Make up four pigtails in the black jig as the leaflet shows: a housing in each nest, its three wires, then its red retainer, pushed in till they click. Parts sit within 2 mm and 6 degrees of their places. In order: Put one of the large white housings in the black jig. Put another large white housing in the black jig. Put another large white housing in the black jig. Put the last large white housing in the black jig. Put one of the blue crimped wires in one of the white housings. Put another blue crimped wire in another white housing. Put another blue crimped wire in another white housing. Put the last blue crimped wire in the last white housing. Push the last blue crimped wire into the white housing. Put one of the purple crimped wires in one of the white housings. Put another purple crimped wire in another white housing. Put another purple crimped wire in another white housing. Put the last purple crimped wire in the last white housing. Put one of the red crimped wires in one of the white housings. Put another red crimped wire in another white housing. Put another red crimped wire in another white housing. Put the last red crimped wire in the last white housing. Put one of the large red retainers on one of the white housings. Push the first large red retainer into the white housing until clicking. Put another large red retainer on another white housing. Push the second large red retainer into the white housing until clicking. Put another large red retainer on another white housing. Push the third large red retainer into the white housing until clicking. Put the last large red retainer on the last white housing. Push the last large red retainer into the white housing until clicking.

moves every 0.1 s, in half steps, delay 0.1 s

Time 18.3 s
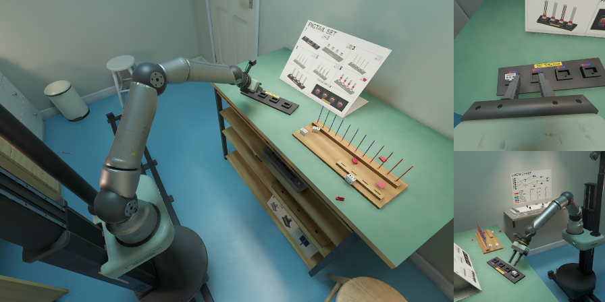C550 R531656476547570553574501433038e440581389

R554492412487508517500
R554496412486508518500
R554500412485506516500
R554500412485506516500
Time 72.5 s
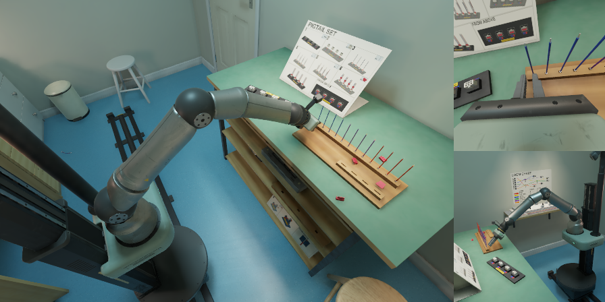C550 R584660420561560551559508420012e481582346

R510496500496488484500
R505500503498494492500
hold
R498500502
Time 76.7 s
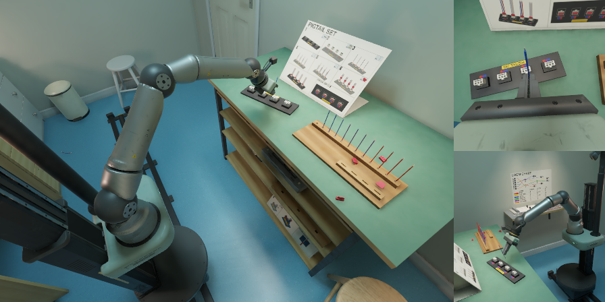C550 R540652466549577541564501423002e442582389

R431500575513498483500
R433498575516500480500
R438498569518500478500
R461502556514498482500
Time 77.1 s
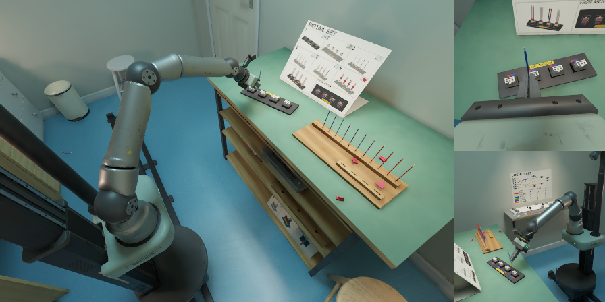C550 R525652483558566549564500424002e428584396

R492510539508498490500
R507508521503500495500
hold
hold
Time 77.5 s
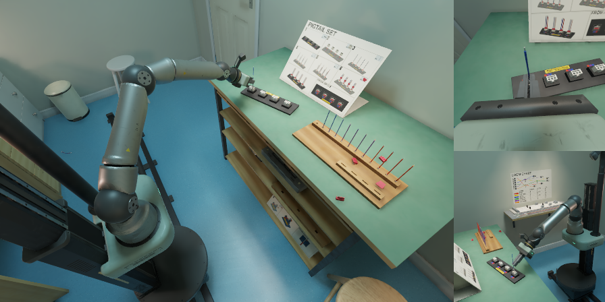C550 R523653490562559552565500424002e426589399

hold
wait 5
R500502502
hold
R502506500
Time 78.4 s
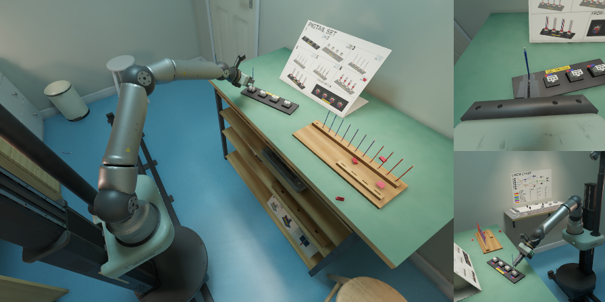C550 R523653490562559552565500424002e426589399

R502508500502500502500
R500510500
R498510500500500500500
hold
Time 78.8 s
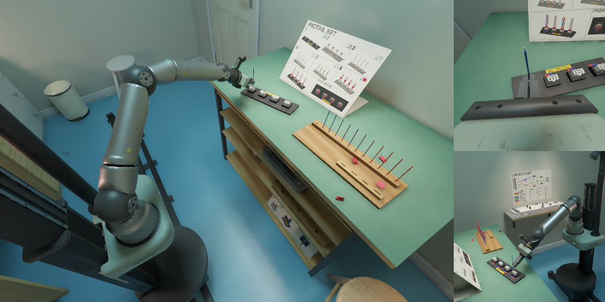C550 R523655490561558553565501424002e427589399

hold
hold
hold
R500508500
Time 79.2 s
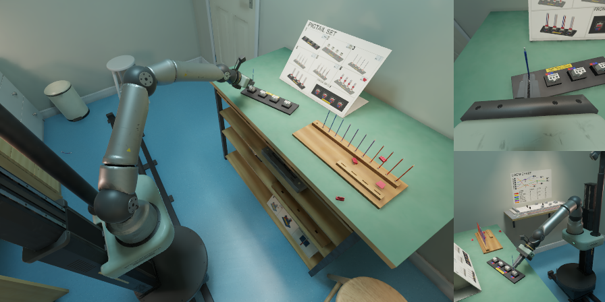C550 R523655490562559553565500424002e427589400

R500518500
R500522500
R500520500
R500518500498500500500
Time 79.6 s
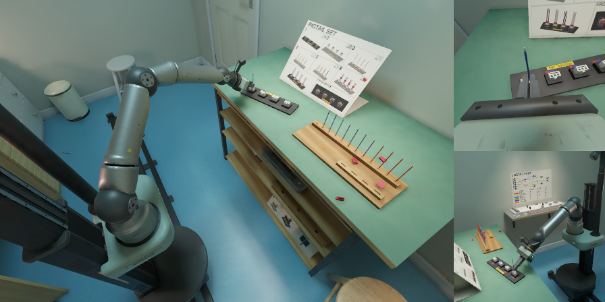C550 R523659490562558553565500424002e427591400

R500520500
R500510500
R500498500
R500494500
